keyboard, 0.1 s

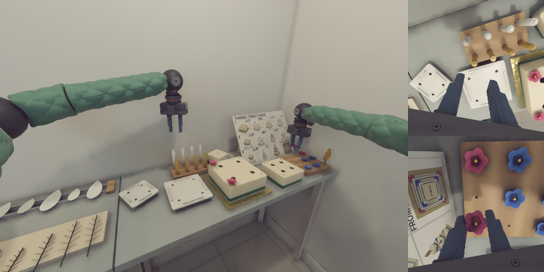R 541 371 821, 0 100 0, 54 1 -84, 28. L -130 214 658, 0 100 0, 100 0 -9, 34. Base. Head 4 20. Camera 466, 0 35 94, 100 0 0

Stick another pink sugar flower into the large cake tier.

R> a19 r11 s7 x3
